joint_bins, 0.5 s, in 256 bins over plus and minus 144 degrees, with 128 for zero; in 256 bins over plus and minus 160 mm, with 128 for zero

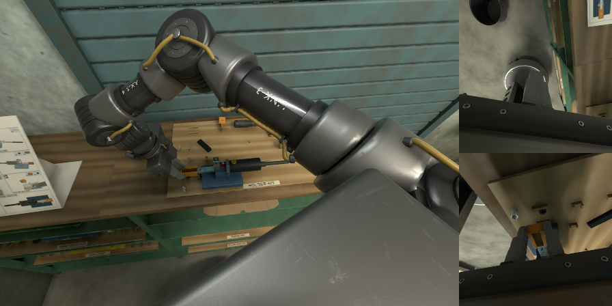R joints 101 -13 -124 77 -81 28 105, 482 -64 74, -17 -37 -91, 92 -39 -1, 27. L joints 125 52 -121 125 -76 16 17, 429 358 192, 0 0 -100, 63 -78 0, 0. Torso joints 753. Base. Head -30 52. Camera 115 -37 592, 53 -31 -79, -50 -87 0

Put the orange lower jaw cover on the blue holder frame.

129 128 126 130 131 129 130 3 128 128 128 128 128 128 128 1 127 128 128 128 128 128
